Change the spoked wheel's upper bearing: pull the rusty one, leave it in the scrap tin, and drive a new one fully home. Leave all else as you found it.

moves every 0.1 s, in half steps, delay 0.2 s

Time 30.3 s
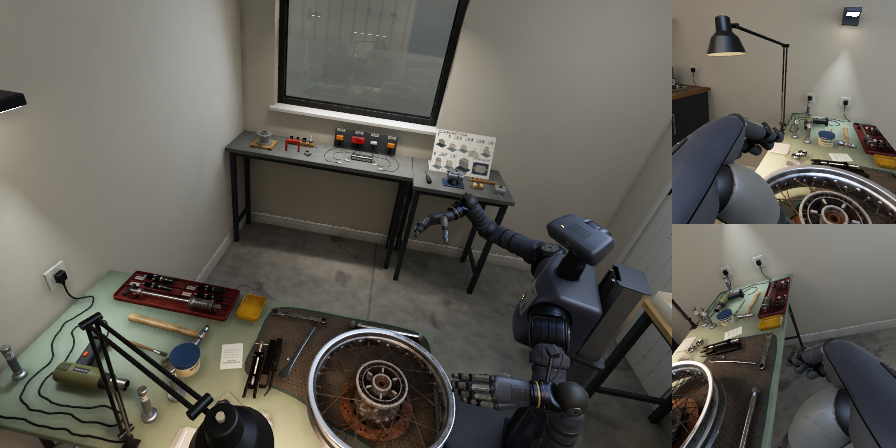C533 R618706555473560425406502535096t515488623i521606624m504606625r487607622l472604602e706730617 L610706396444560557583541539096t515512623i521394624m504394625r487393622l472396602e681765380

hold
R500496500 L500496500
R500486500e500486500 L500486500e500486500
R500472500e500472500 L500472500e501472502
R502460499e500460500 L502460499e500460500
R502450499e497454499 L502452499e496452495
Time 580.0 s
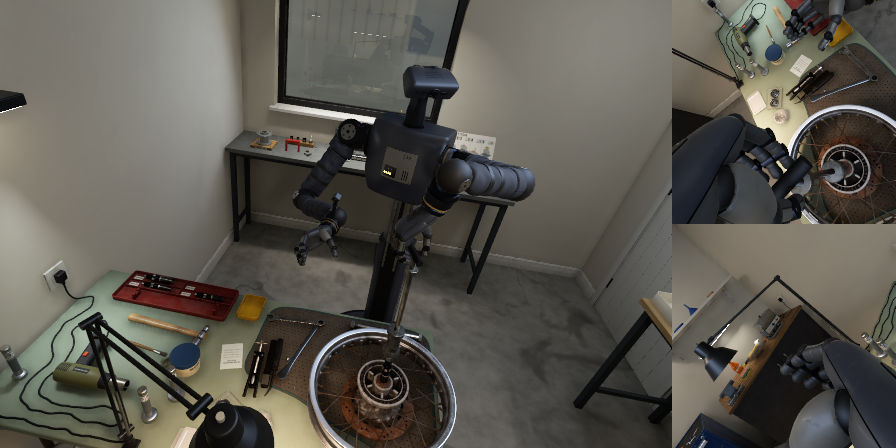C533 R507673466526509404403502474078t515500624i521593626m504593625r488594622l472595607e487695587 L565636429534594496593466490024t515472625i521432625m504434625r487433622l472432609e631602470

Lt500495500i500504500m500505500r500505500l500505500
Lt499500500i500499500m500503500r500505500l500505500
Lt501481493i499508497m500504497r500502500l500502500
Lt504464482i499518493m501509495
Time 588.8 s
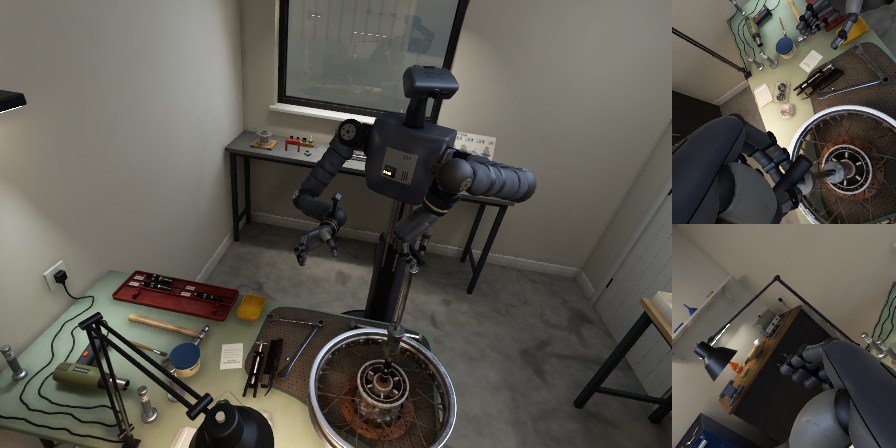C533 R507673466526509404403502474078t515500624i521593626m504593625r488594622l472595607e487695587 L564636429534594501594466503011t516465624i521438625m505441626r487446621l473443609e633602470

L503500497500400500500t503466483i499519493r501503499
L503500497500396500500t504462479i499521491m501517492r501504499
L505500496502396499500t505458475i499524489m502518491r501505498e499474509
L506500498502396499500t505457474i498525489m502518491
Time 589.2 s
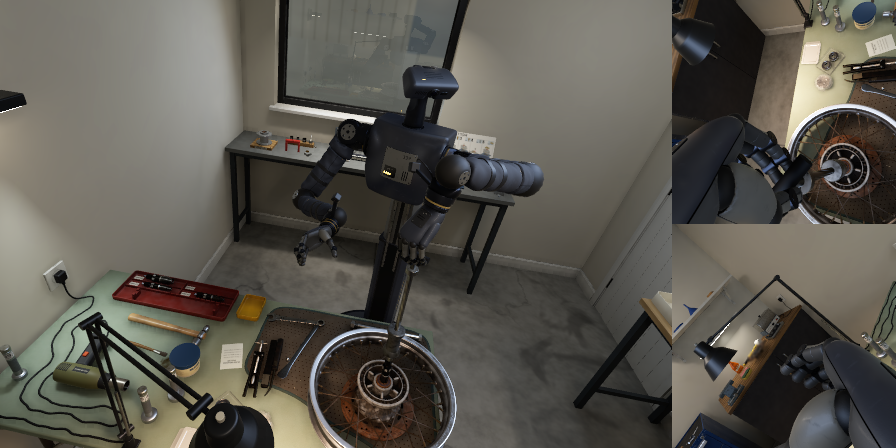C533 R507673466526509404403502474078t515500624i521593626m504593625r488594622l472595607e487695587 L564636429526594521572466560011t516465623i521438625m503441626r487446621l473444609e637598472

L506500498500396500500t502460477i499524490r500503499
L503500501500396500500t498460476r501500500e478478509
L501498502501396502500t498458475i494524489r501504498
L499494503501396502500t498457474i490520490r501509496
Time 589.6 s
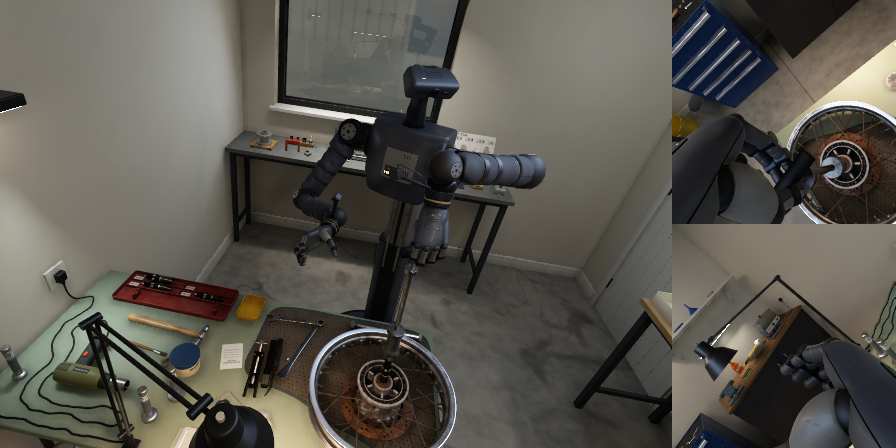C533 R507673466526509404403502474078t515500624i521593626m504593625r488594622l472595607e487695587 L565636428503594534508466594008t521464623i526439625m505443625r488447621l473444609e636594474

L501494502500396500500i491521489r501509496e464486506
L503496503500396500500
L504494505500404500500
L503494503500416500500e468494504
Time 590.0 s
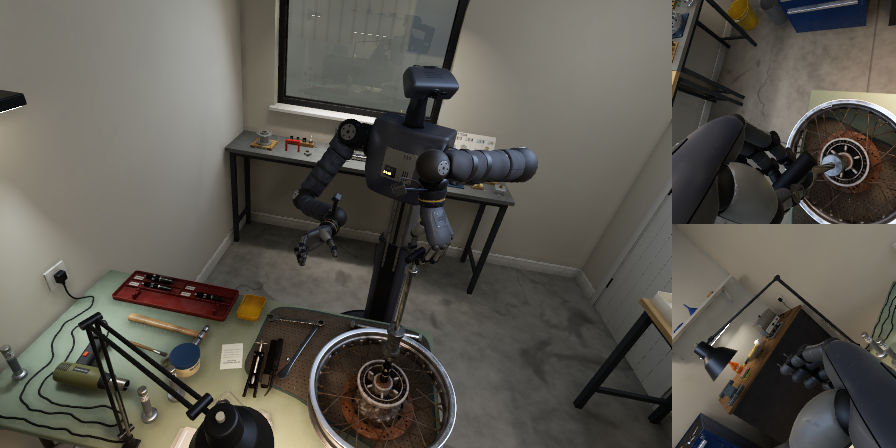C533 R507673466526509404403502474078t515500624i521593626m504593625r488594622l472595607e487695587 L565636428480594528446466577007t520464623i525440625m504443625r487445622l473444609e629590475

L501494502500434500500
L501494502500456500500t499458475i492522489
L502494499500476500500
L502494499500490500500
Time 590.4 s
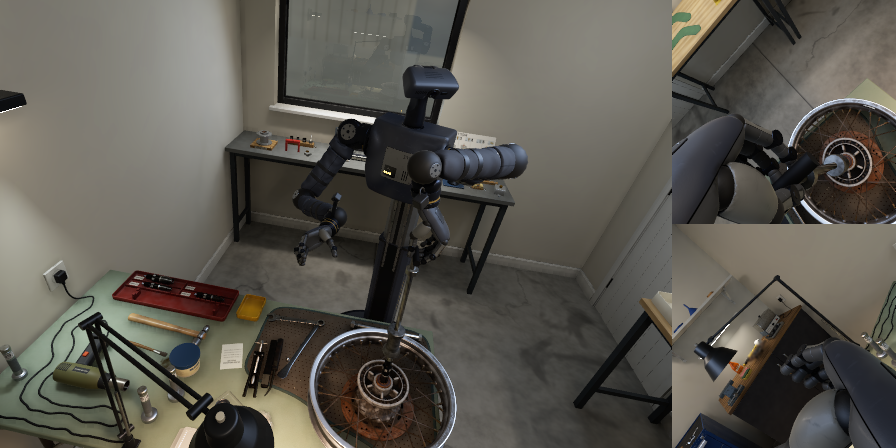C533 R507673466526509404403502474078t515500624i521593626m504593625r488594622l472595607e487695587 L565636428467594508408466521007t520464623i528441624m504443625r488444622l473444609e623589475

hold
Lt499460476r501508496
hold
L503496503t498478491i500513496m501509496r500504498
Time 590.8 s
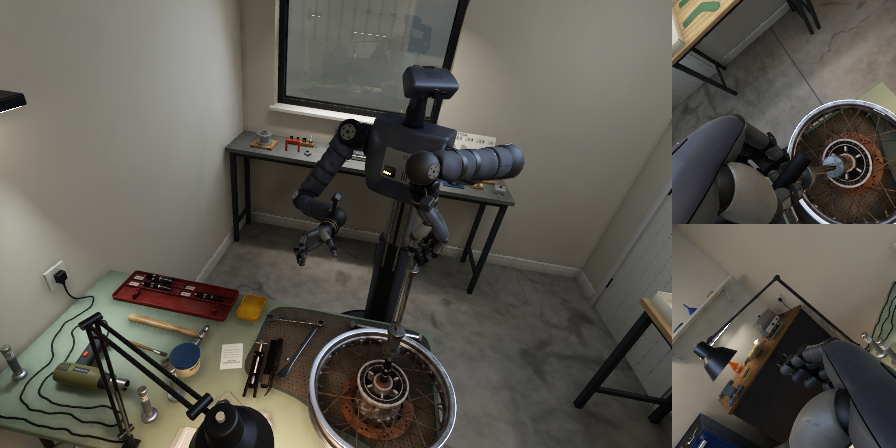C533 R507673466526509404403502474078t515500624i521593626m504593625r488594622l472595607e487695587 L565636427467594503406466510006t518463623i520439625m503443625r488446621l473444609e621589475

Lt501500500i500501500m500501500r500500501
Lt500501500i500499500m500498500r500498500l500498500
Lt500502500i499497500m500497500r500497500l500497500
Lt499502499i500497499m500496499r500496499l500495500
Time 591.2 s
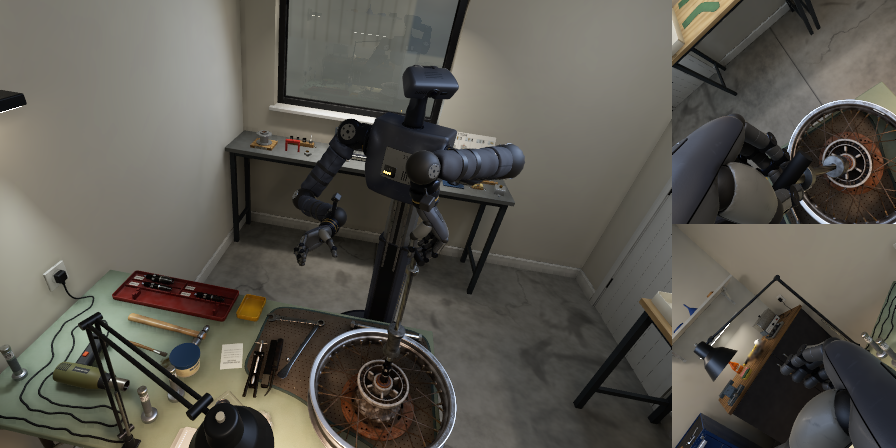C533 R507673466526509404403502474078t515500624i521593626m504593625r488594622l472595607e487695587 L565636428467594503406466511010t519465624i521438625m503443626r488445622l473444609e622589475

Lt499507500i500492500m500491500r500488500l499488500
Lt497513500i501490500m500488499r500489500l500489500
Lt496513501i501493501r500489500l500491500
Lt497506501i501499501m501495500r500493500l501493500
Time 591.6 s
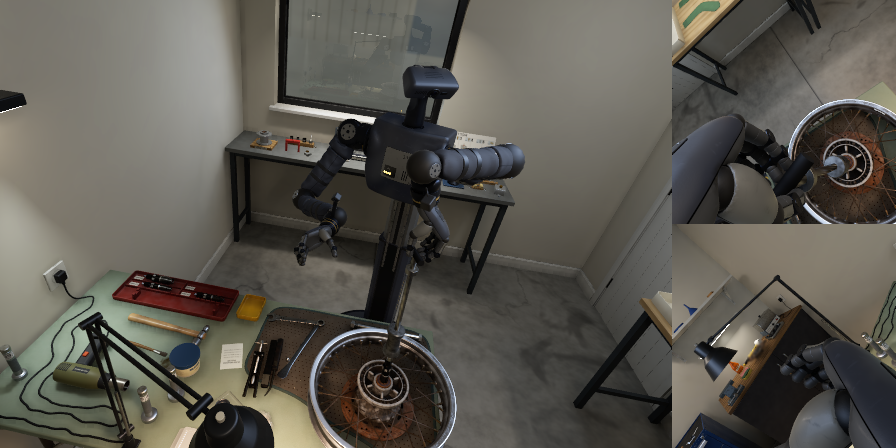C533 R507673466526509404403502474078t515500624i521593626m504593625r488594622l472595607e487695587 L565636428466594504406466510021t518470623i520432625m503436626r488437621l472435610e622589475

Li500501500
L498496501t500498500
L500490500
L500482500500506500500
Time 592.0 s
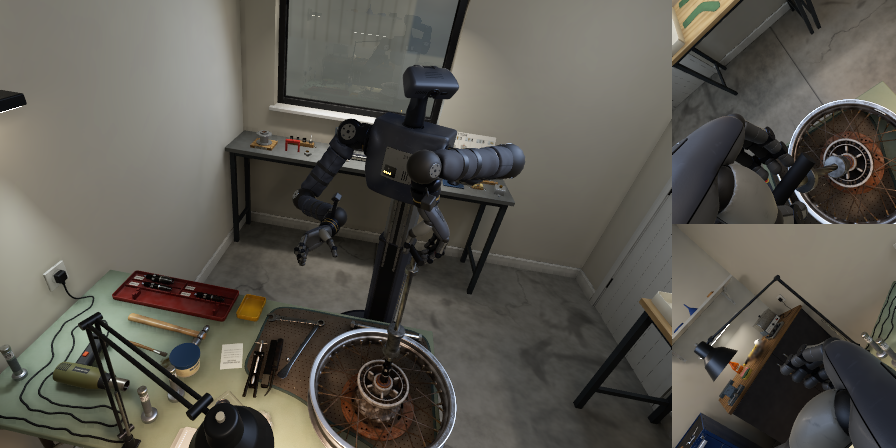C533 R507673466526509404403502474078t515500624i521593626m504593625r488594622l472595607e487695587 L565636428466594504406466510036t515479625i521429626m504428625r488428621l473426610e622589475

L500476500500518500500
L500474500500536500500
L499476498500554500500
L497482497500574500500e520490504
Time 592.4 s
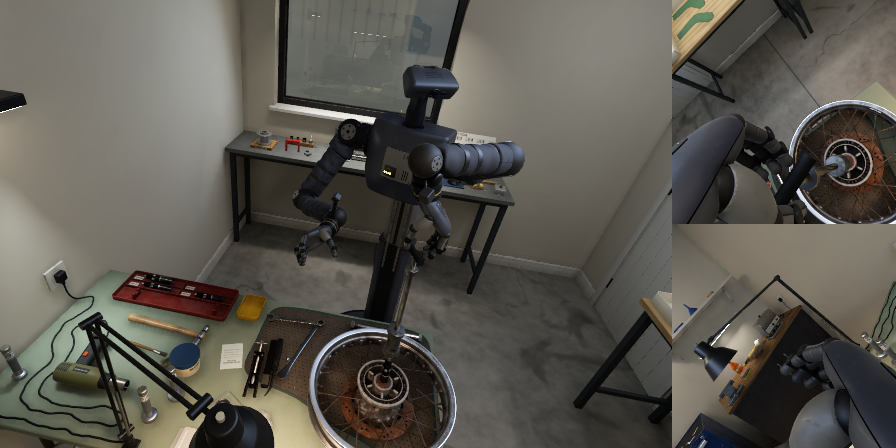C533 R507673466526509404403502474078t515500624i521593626m504593625r488594622l472595607e487695587 L565631428467594507408466520035t515478624i521429625m504428625r488428621l473426610e621588476

L497492497501590502500e530494503
L497498497500598500500e535504497
L495498497500602500500
L494500500500602500500
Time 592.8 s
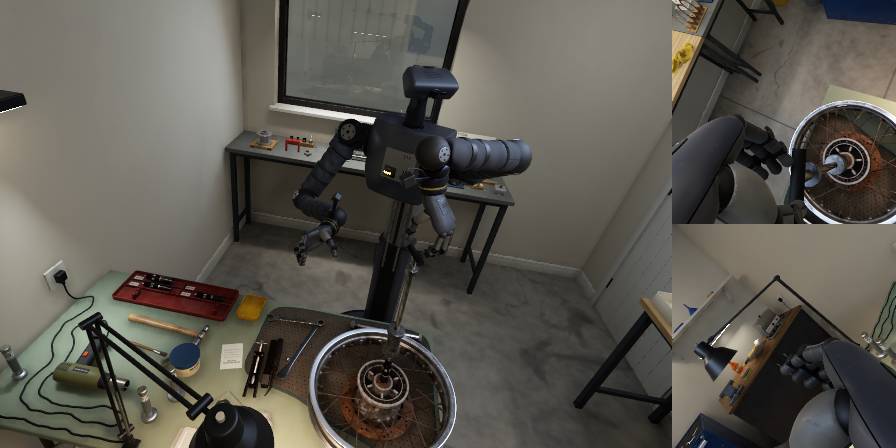C533 R507673466526509404403502474078t515500624i521593626m504593625r488594622l472595607e487695587 L565628428477594525435466568035t515478624i521429625m504428625r488428621l473426610e626587477

L494500500500602500500e528514495
L494500502500602500500
L495500504500602500500
L496500506500602500500e512520492
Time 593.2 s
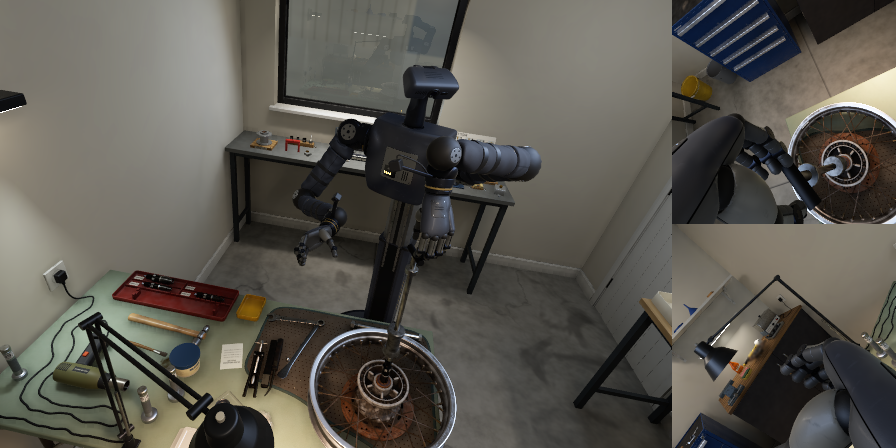C533 R507673466526509404403502474078t515500624i521593626m504593625r488594622l472595607e487695587 L564628428501594534503466594035t515478624i521429625m504428625r488428621l473426610e632590475

L497500505500602500500
L497500505500602500500
L497502505500602500500e489520491
L497506505500594500500
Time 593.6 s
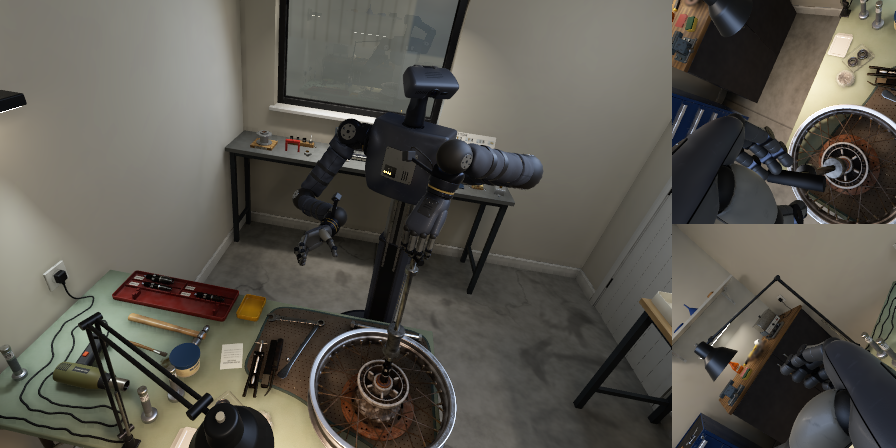C533 R507673466526509404403502474078t515500624i521593626m504593625r488594622l472595607e487695587 L564628429525594523568466565035t515478624i521429625m504428625r488428621l473426610e635594473

L500514506500580500500
L502522506500560500500
L501526502500538500500
L502524499500520500500
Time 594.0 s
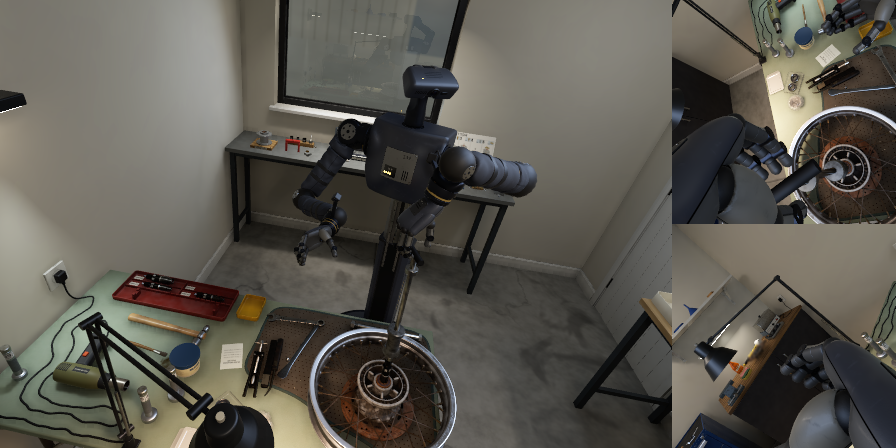C533 R507673466526509404403502474078t515500624i521593626m504593625r488594622l472595607e487695587 L564631429534594503593466509035t515478624i521429625m504428625r488428621l473426610e632599471

L501520502500508500500
L501514502t500495500i500504500m500505500r500505500l500504500e504502499
Le500496500
Li500504500m500505500r500505500l500504500
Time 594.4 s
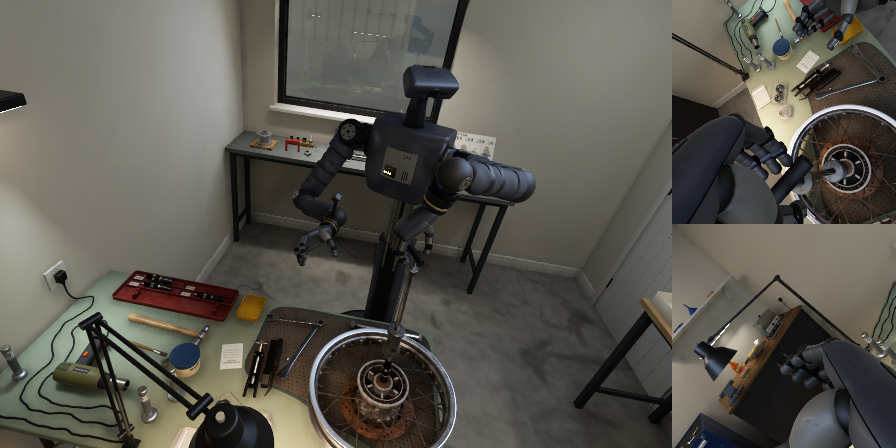C533 R507673466526509404403502474078t515500624i521593626m504593625r488594622l472595607e487695587 L565636429534594498594466496034t515478624i521429625m504428625r488428621l473426610e632603470

Lt500496500i500504500m500505500r500505500l500505500
Lt500496500i500504500m500505500r500505500l500505500
Lt500496500i500504500m500505500r500505500l500505500
Lt500496500i500504500m500505500r500505500l500506500
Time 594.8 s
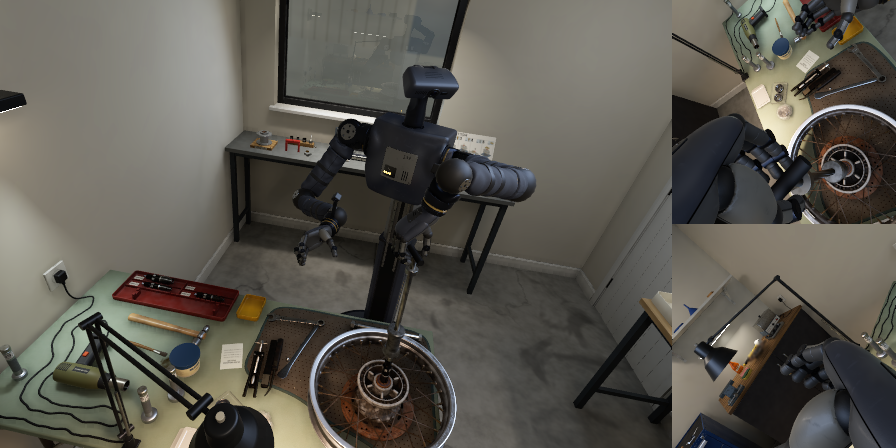C533 R507673466526509404403502474078t515500624i521593626m504593625r488594622l472595607e487695587 L565636429534594498594466496023t515472624i521434625m504435626r488435622l473432610e632602470

Lt500496500i500504500m500505500r500505500l500506500
Lt500496500i500505500m500506500r500505500l500506500
Lt499500500i500501500m500501500r500504500l500505500
Lt501482494i500509497m500505497
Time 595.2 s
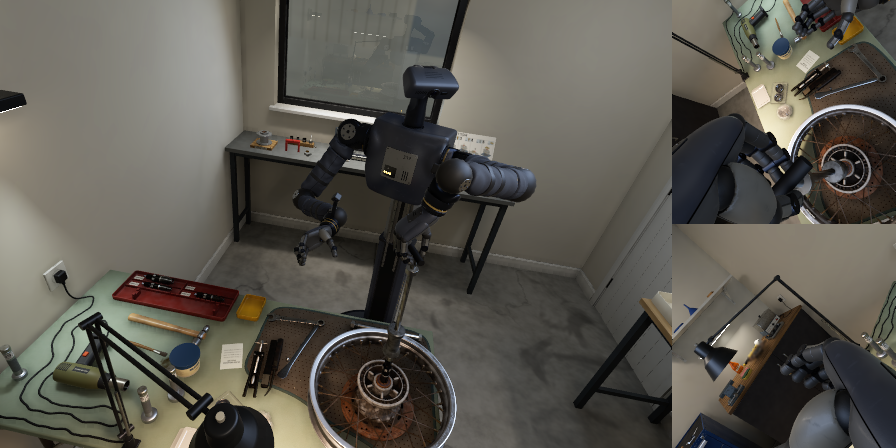C533 R507673466526509404403502474078t515500624i521593626m504593625r488594622l472595607e487695587 L564636429534594498594466496014t515468625i521438625m504440626r488441622l472439610e632602470

Lt504464482i499518492m500509494
Lt507454472i499525488m501514492
Lm501515492
L500498500500494500500t506457474i499526488m501517492r501507497l500501500
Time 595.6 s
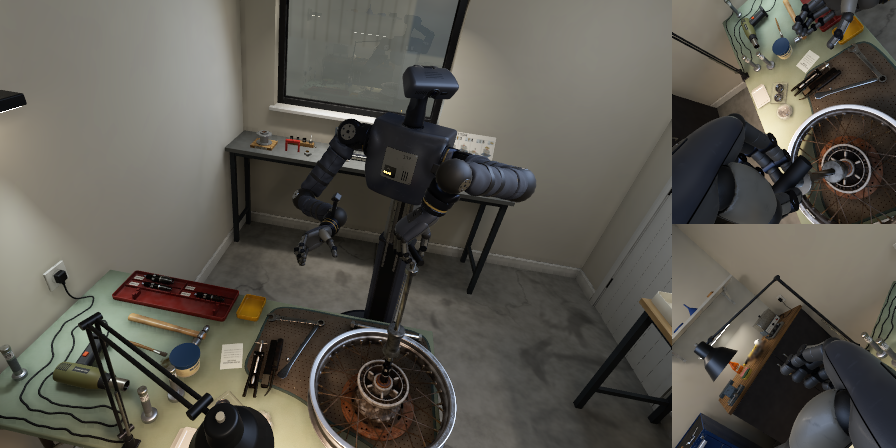C533 R507673466526509404403502474078t515500624i521593626m504593625r488594622l472595607e487695587 L564636429534594498594466496010t516465624i520440625m504440625r488444622l472443610e632602470

L500498500502484499500t505458474
L500498500502466499500m501518492
L499498498499444498500t504460477i497524489m501516493r500505498
L501498497499424498500t503463480i497521490m500515493e517484507
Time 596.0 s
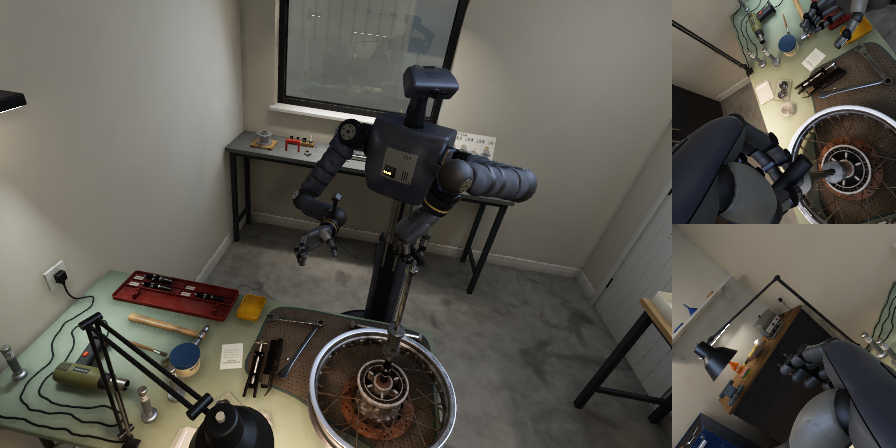C533 R507673466526509404403502474078t515500624i521593626m504593625r488594622l472595607e487695587 L564636429534594502594466505009t517464623i523440625m504440625r488445621l472444610e633602470

L501498497502408499500t501469485i497517493m499513495r500504498
L501498497502398499500m500513495e509476510
L503498497500396500500i499518492
L503498497500396500500
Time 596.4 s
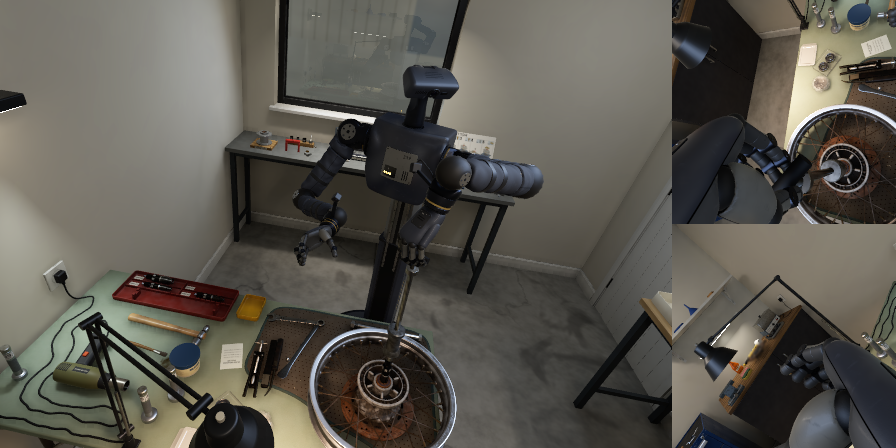C533 R507673466526509404403502474078t515500624i521593626m504593625r488594622l472595607e487695587 L564636428527594521574466558009t517465624i521440625m503441625r487446621l472444610e636600471

L506498498502394499500e489474510
L506498498502394499500t500468484i500519492
L504498501500396500500
L505498503500396500500t500466483i500520491m501513494e471480508
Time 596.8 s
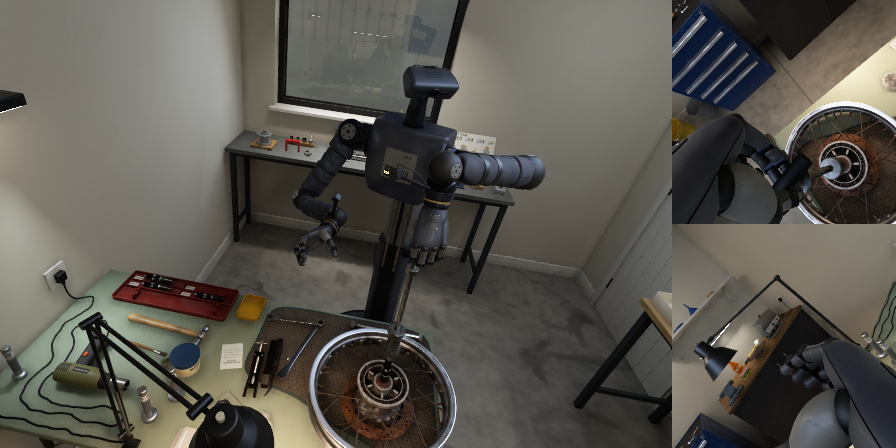C533 R507673466526509404403502474078t515500624i521593626m504593625r488594622l472595607e487695587 L565636428503594534510466594009t518464623i519440625m503441625r487446621l472444610e636594473

L507498502500396500500
L508498504501402502500t500465482i500521491m501514494
L506498504501414502500t499465481i503522490m502514493
L506498504502436499500t497471485i504520492m503512494r500501500e473494502
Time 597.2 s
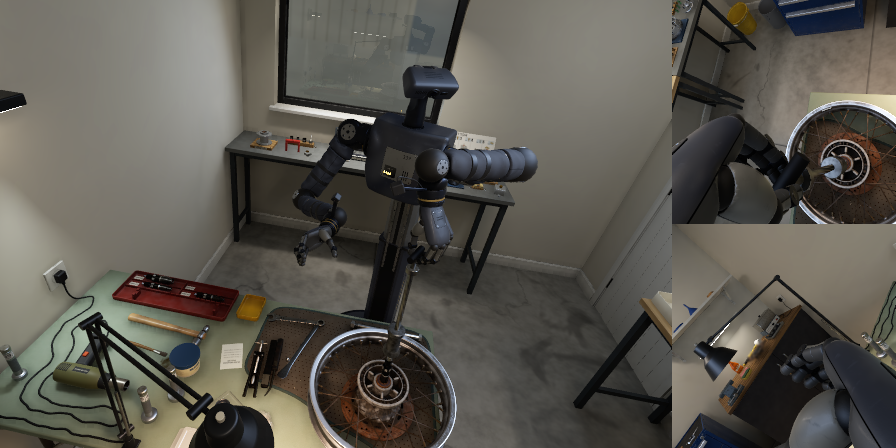C533 R507673466526509404403502474078t515500624i521593626m504593625r488594622l472595607e487695587 L564636428479594526440467573008t518463623i517440625m502441625r488447620l472444610e630590475

L504498505502458499500
L503496503499476503500t497466482i494519491r501505498
L502498499499490503500t498462478i495522489m500512494r501507497
Lt499459475i496525488m500514493
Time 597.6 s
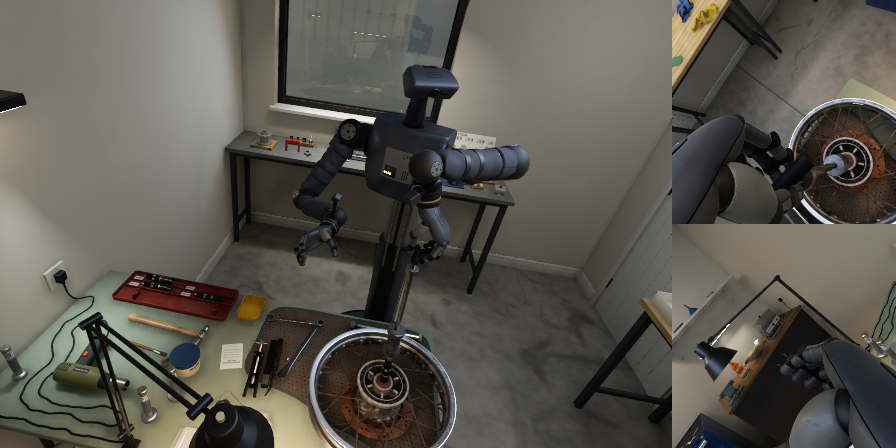C533 R507673466526509404403502474078t515500624i521593626m504593625r488594622l472595607e487695587 L565636428470594515415466541007t519464623i524441625m505443625r487444621l472444610e625590475

hold
Li498526487
Lt498478491i499514495m501507497r501503499
Lt501500500i501500500m501500500r500499500
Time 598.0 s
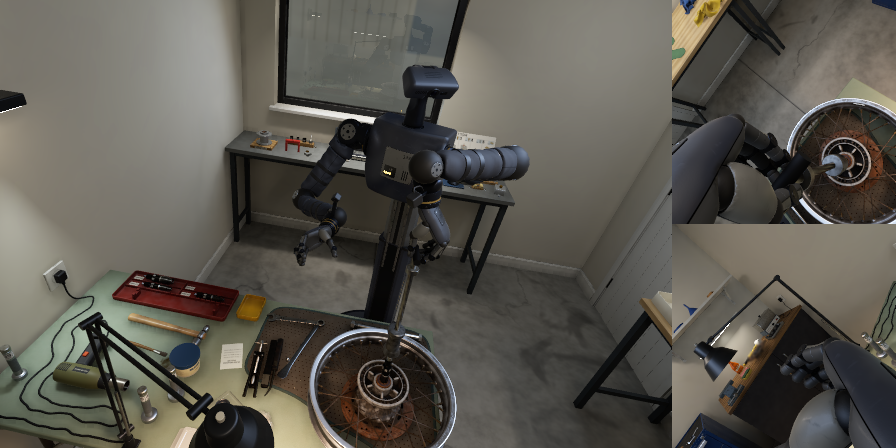C533 R507673466526509404403502474078t515500624i521593626m504593625r488594622l472595607e487695587 L565636428469594514414466539006t518463623i521440625m503443624r487446621l472444610e625590475

Lt500502500i501499500m501498500r500498500l500498500
L501498502t500502500i501497500m500497500r500497500l500497500
L501498502t499503500i500497500m500496500r500496500l500495500
Lt498508500i500492500m500491500r500490500l499489500
Lt497513500i499490500m500489500r500489500l500488500
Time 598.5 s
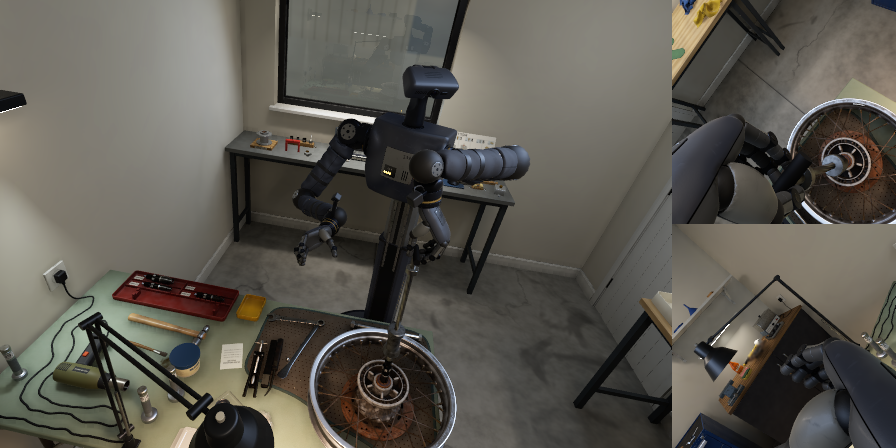C533 R507673466526509404403502474078t515500624i521593626m504593625r488594622l472595607e487695587 L565636428469594514415466539012t519466623i522438625m503441625r487444621l472442610e625590475

Li499493500m501491500r500488501
Lt498505501l501493499
hold
L500494500
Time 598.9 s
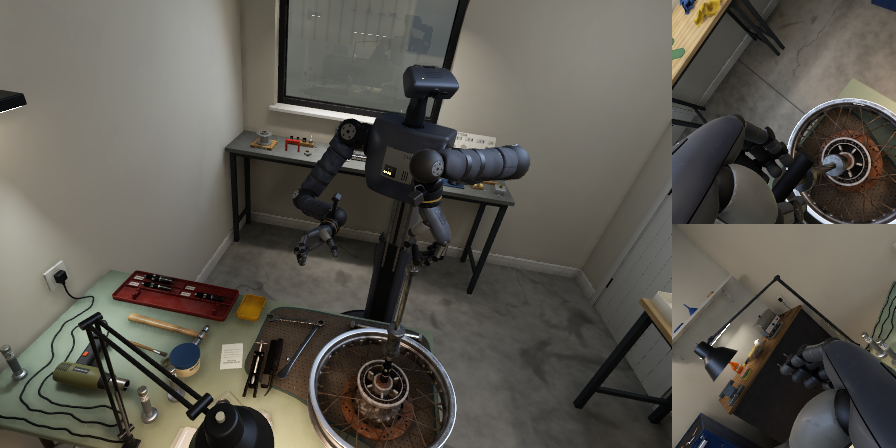C533 R507673466526509404403502474078t515500624i521593626m504593625r488594622l472595607e487695587 L565636428469594514415466539033t517477624i521429625m503430625r487432621l472430610e625590475

L500486500
L501472502
L501456502
L508444497
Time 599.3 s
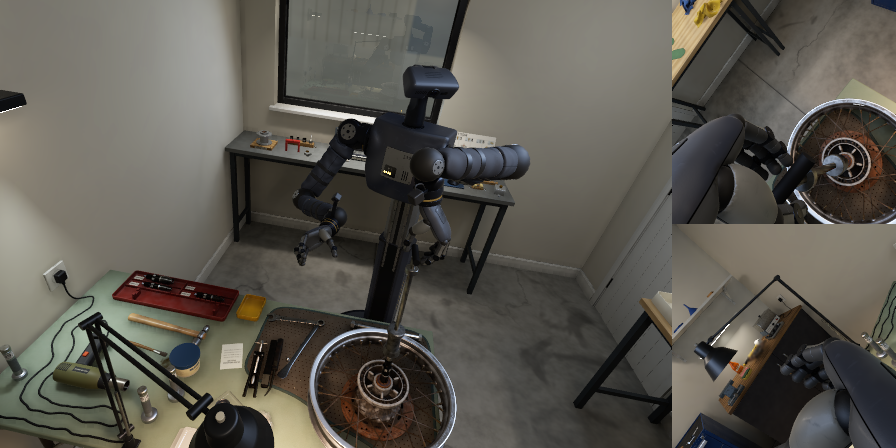C533 R507673466526509404403502474078t515500624i521593626m504593625r488594622l472595607e487695587 L565634428469594514415465539035t516478625i521428625m504429625r487428622l473426609e625589475

L520442496
L539450489t499508500i500492500m500492500r500491500l500491500e515480512
L561464480t499516500i500484500m500483500r500485500l500483500e532484508
L582480475t500519500i500481500m500481500r500484500l500482499e549496503
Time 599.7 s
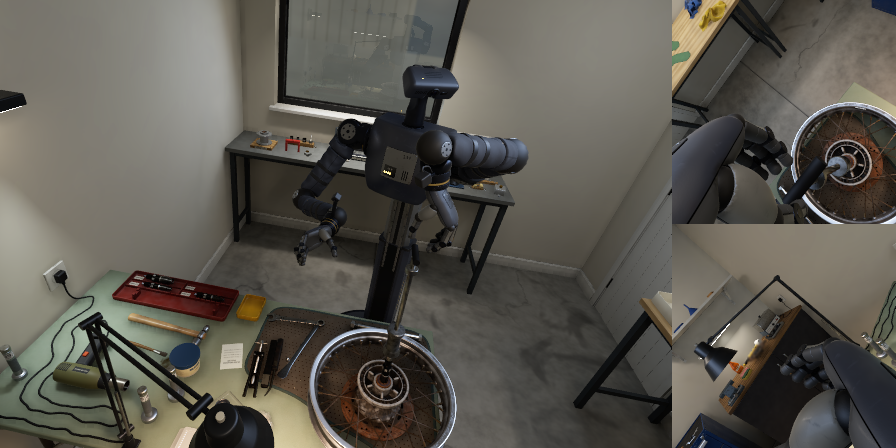C533 R507673466526509404403502474078t515500624i521593626m504593625r488594622l472595607e487695587 L567623427469594514415466539034t516478625i521428625m504429625r487428622l473426609e624586477

L596494470i500487500m500487500r500487499e561504501
L595502469500502500500e563508500
L587508471503506503500e561512501
L568520475507518508500
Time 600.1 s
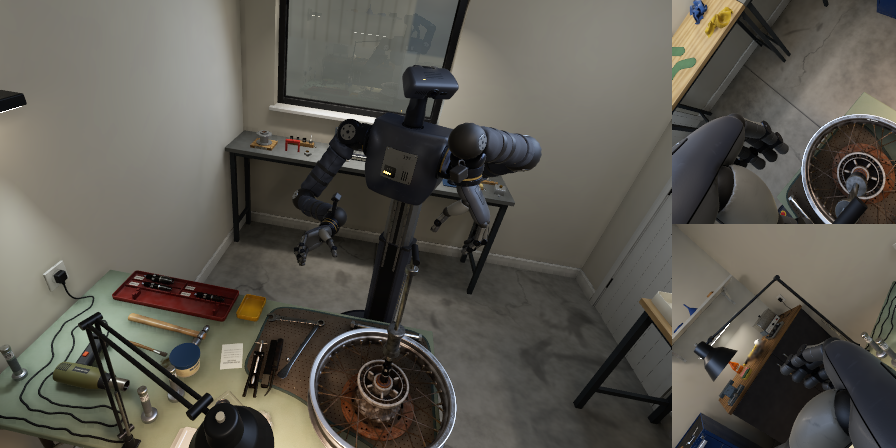C533 R507673466526509404403502474078t515500624i521593626m504593625r488594622l472595607e487695587 L584618422469594514415465539071t515496625i521410626m504410625r487412622l472407608e634584478

L541536482510532518500
L511556488515548527500
L485574492520562535500
L469586496521570544500
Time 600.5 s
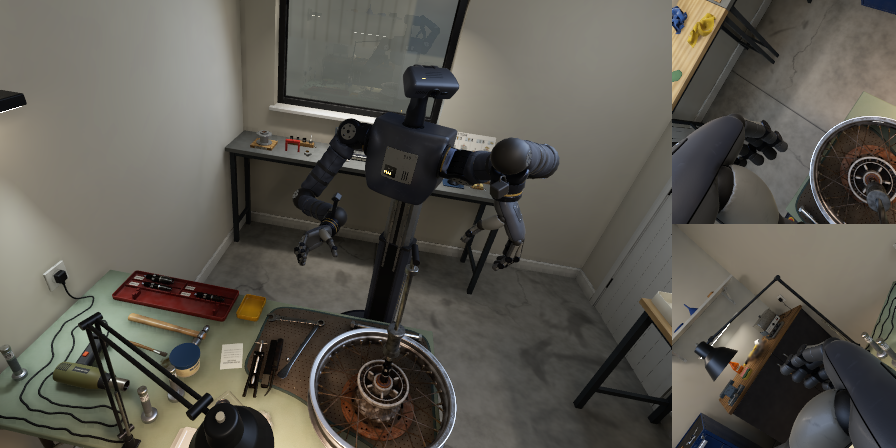C533 R507673466526509404403502474078t515500624i521593626m504593625r488594622l472595607e487695587 L598623417464590524424457548075t515498625i521408626m504409625r487408621l472407608e646589478

L461592498520572553500
L460596501516568560500e501576477
L463600502511562566500
L467604502505552572500
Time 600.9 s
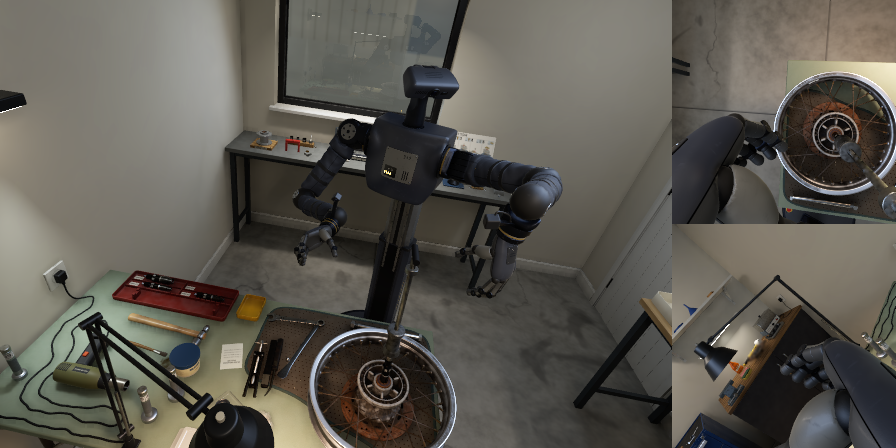C533 R507673466526509404403502474078t515500624i521593626m504593625r488594622l472595607e487695587 L593640417459571557474431567075t515498625i521408626m504409625r487408621l472407608e650604473

L471610501501540580500
L477614499495526582500
L480620498489510582500
L487624500483494577500
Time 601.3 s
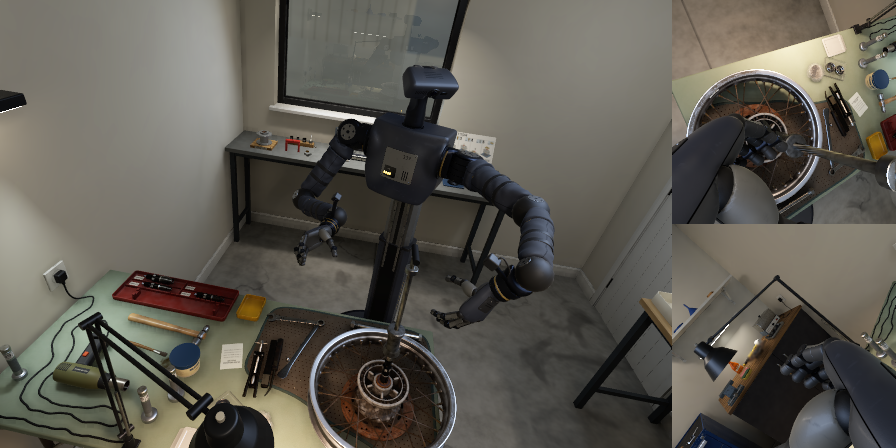C533 R507673466526509404403502474078t515500624i521593626m504593625r488594622l472595607e487695587 L585662418455544578540432561075t515498625i521408626m504409625r487408621l472407608e649625469

L494624502478478568500e513636538
L501616502479466558500e515634552
L505604503481462544500e513616559
L505584503483464531500e507592553
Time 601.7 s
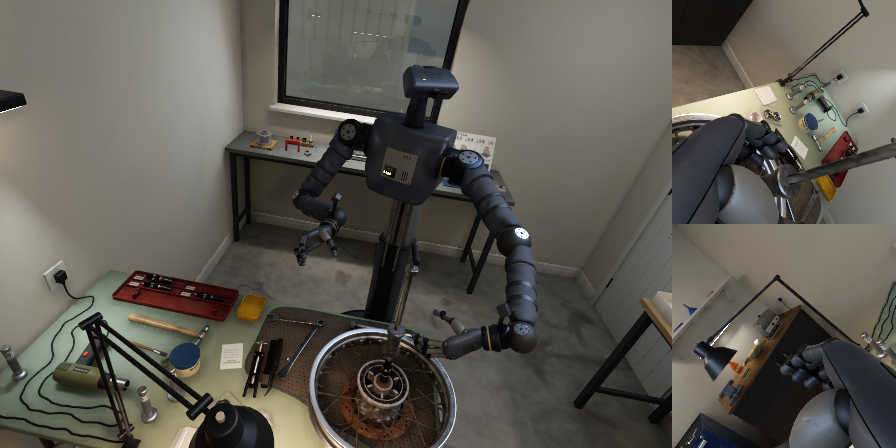C533 R507673466526509404403502474078t515500624i521593626m504593625r488594622l472595607e487695587 L581688418435522573568473568075t515498625i521408626m504409625r487408621l472407608e649653473

L503556501487474519500e501562542
L501532502494484508500e500538525
L499514503499494503500
L500502500
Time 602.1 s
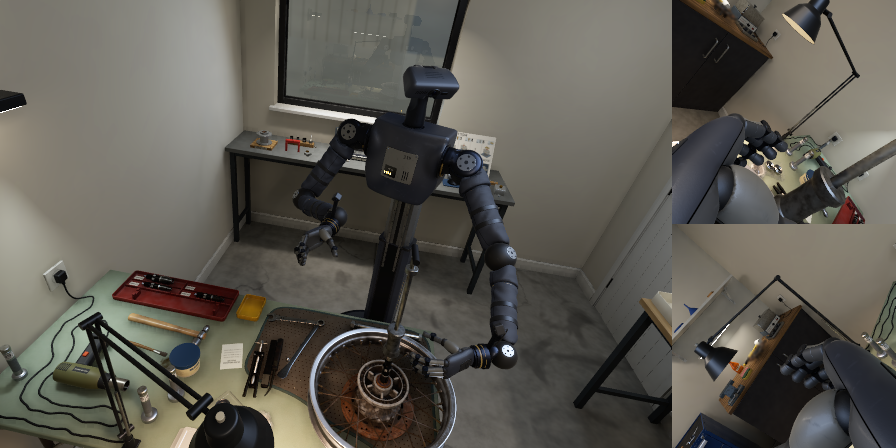C533 R507673466526509404403502474078t515500624i521593626m504593625r488594622l472595607e487695587 L582706417415511552552498585075t515498625i521408626m504409625r487408621l472407608e650673484

hold
L500500500500500500500
L497500503
L490500508
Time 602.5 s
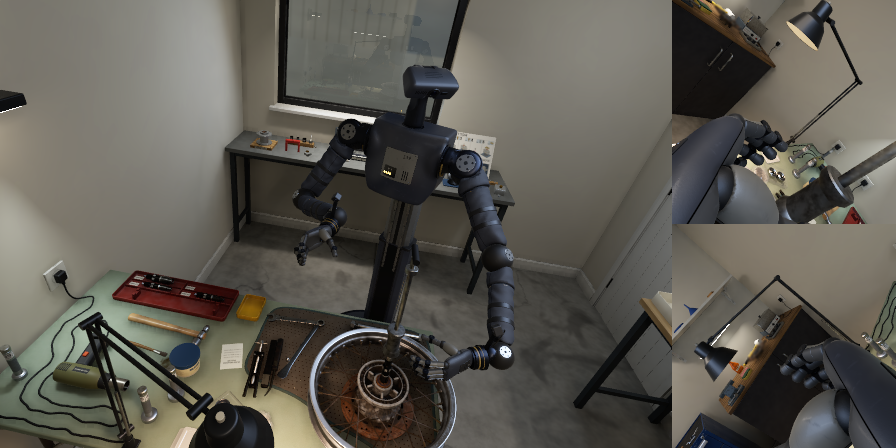C533 R507673466526509404403502474078t515500624i521593626m504593625r488594622l472595607e487695587 L582707417414510549550500587075t515498625i521408626m504409625r487408621l472407608e650675485

L480500511
L470502518e501520516
L461504523e497528522
L451504529e494534525
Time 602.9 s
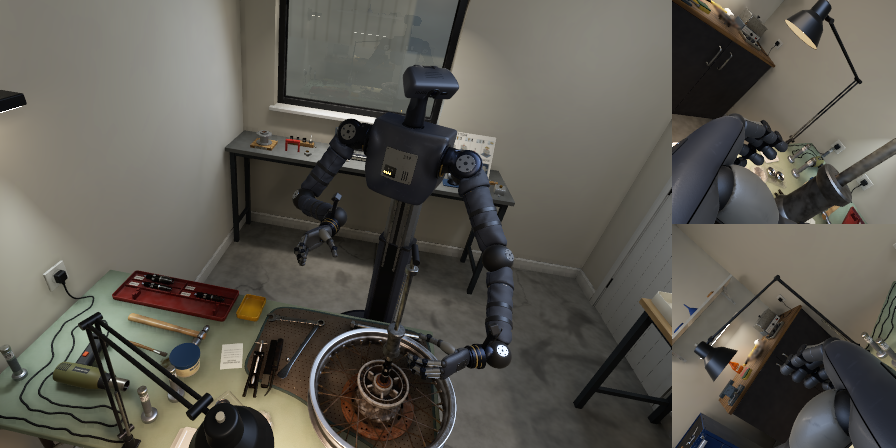C533 R507673466526509404403502474078t515500624i521593626m504593625r488594622l472595607e487695587 L580708418414510549550500587075t515498625i521408626m504409625r487408621l472407608e651676487

L447504530e491532524
L445504531501500502500e492526520
L448504528e492518515
L454504526
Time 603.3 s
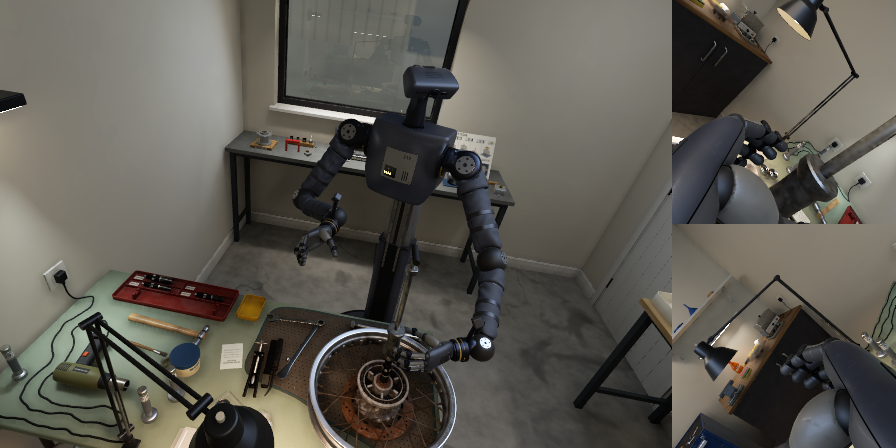C533 R507673466526509404403502474078t515500624i521593626m504593625r488594622l472595607e487695587 L570709424414510550550500587075t515498625i521408626m504409625r487408621l472407608e650683492

L465504520
L477502514
L488500508
L495500504
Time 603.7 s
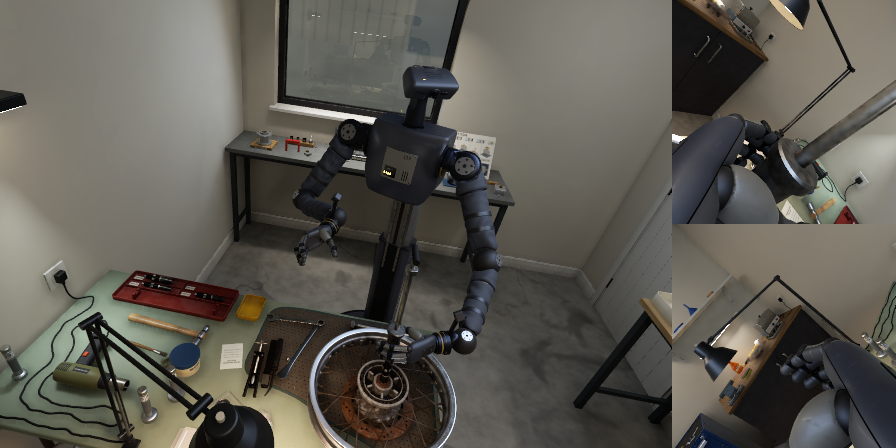C533 R507673466526509404403502474078t515500624i521593626m504593625r488594622l472595607e487695587 L560710430414510550550500587075t515498625i521408626m504409625r487408621l472407608e648686495

hold
Lt500497500i500503500m500504500r500504500l500503501
Lt500496500i500504500m500505500r500506500l500504501
Lt500496500i500504500m500505500l500504501
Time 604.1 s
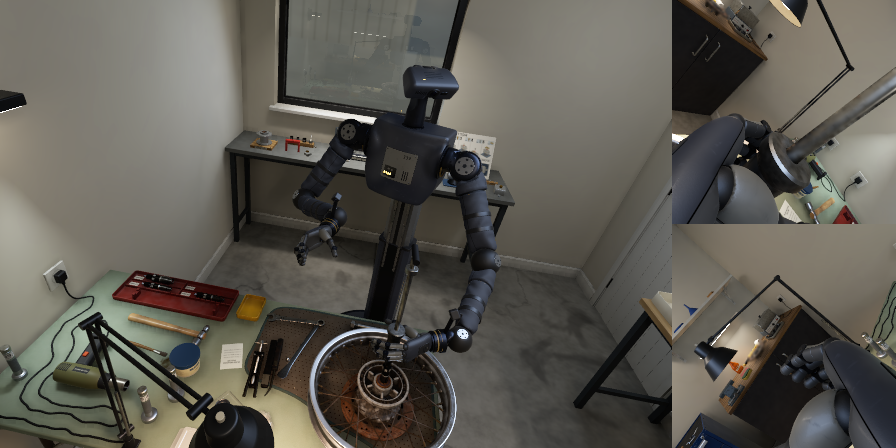C533 R507673466526509404403502474078t515500624i521593626m504593625r488594622l472595607e487695587 L558710431414510550550500587075t515498625i521408626m504409625r487408621l472407608e648687495

Lt499496500i500504500m500505500r500506500l500506500
Lt499496500i500504500m500505500r500505500l500506500
Lt500496500i500504500m500505500r500505500l500505500
Lt500496500i500504500m500505500r500505500l500506500
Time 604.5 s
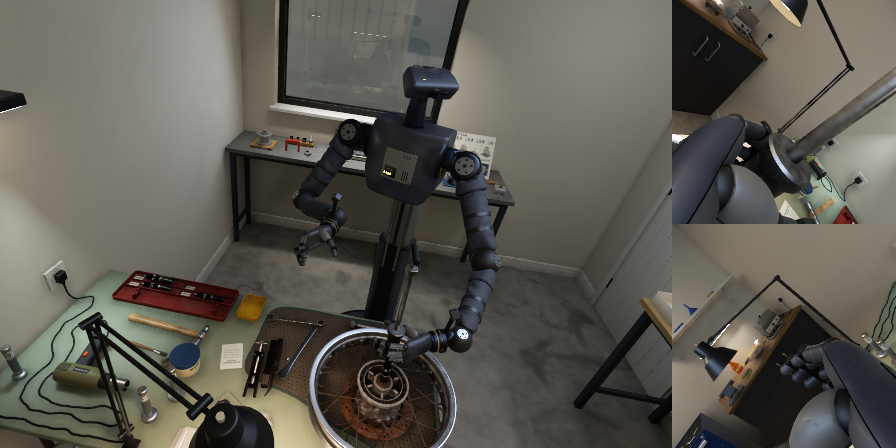C533 R507673466526509404403502474078t515500624i521593626m504593625r488594622l472595607e487695587 L558710431414510550550500587064t515494625i521413626m504415625r487415621l473414609e648687495

Lt500496500i500505500m500505500r500505500l500506500
Lt500496500i500505500m500505500r500505500l500506500
Lt500496500i500505500m500505500r500505500l500505500
Lt500496500i500505500m500505500r500505500l500506500
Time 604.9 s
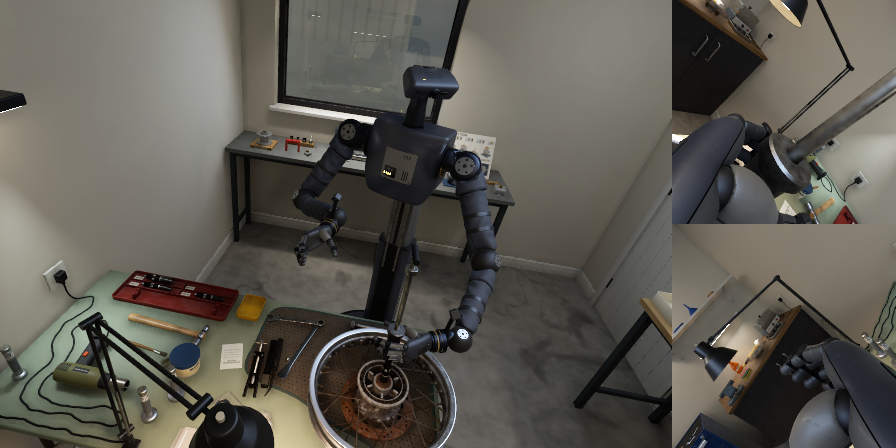C533 R507673466526509404403502474078t515500624i521593626m504593625r488594622l472595607e487695587 L558710431414510550550500587055t515489625i521418626m504420625r487421621l473421609e648687495

Lt500496500i500505500m500505500r500505500l500505500
Lt500495500i500505500m500505500r500504500l500505500
Lt500495500i500506500m500505500r500504500l500505500
Lt500495500i500506500m500505500r500504500l500505500
